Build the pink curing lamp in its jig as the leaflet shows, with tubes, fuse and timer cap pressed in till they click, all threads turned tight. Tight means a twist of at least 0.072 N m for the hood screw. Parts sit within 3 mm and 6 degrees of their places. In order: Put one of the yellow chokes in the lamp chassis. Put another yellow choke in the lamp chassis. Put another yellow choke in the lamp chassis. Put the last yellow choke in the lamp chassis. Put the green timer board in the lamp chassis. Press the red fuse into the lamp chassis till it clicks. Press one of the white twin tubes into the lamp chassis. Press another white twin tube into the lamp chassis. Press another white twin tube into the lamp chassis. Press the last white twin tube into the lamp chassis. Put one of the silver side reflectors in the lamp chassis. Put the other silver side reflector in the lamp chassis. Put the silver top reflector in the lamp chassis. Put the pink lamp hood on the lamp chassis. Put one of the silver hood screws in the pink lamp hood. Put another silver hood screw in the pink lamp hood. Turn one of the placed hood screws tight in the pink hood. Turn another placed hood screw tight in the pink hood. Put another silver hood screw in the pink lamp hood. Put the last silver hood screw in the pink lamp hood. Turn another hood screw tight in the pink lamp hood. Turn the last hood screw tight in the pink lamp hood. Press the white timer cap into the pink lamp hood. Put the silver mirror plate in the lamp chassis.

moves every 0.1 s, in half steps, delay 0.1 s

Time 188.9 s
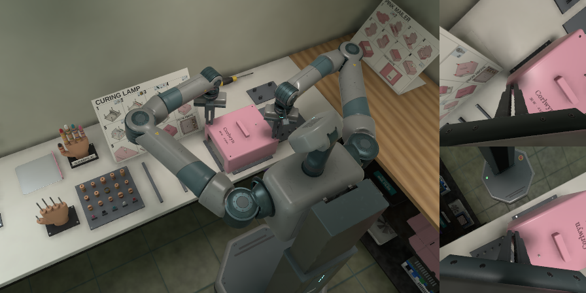C555 R575835501500600500409500541007e642767552 L504835517500600500595500467008e447765455

R497498497500630500500 L503500500501636499500
R497498497501632501500e501486499 L503498500501636499500e499514504
R497498497501632501500 L503498500501636499500
R497498497501630501500 L504498498501636499500
R499498499501630501500e504486498 L504498498501636499500
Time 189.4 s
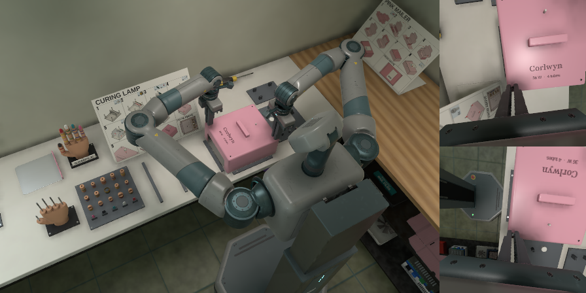C555 R575835501501600500474500597007e642764552 L504835518500600500532500405008e447768455

R499498499501630501500 L504498498501636499500
R499498499501630501500e506482497 L506498497500636500500e500510506
R499498499501630501500 L506498497500636500500
R499498499501630501500 L506498497500638500500
R497498500501632501500e503484497 L506498497500638500500
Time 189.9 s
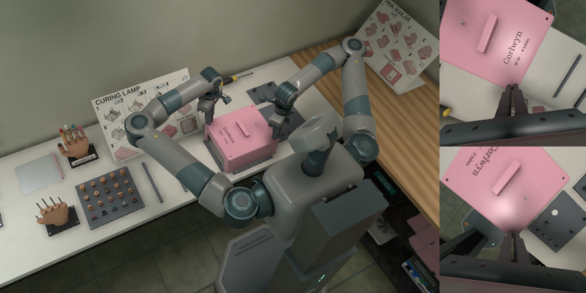C555 R575835501500600499572500569007e642760551 L504835518500600501429500430008e447770455

R497498500501630501500 L504498496500636500500e501506501
R497498500501630501500 L504498496500636500500
R497498500501630501500 L504498496499636499500
R497498500501630501500e497486497 L504498496499636499500
R500498500503624500500 L503498497500628500500
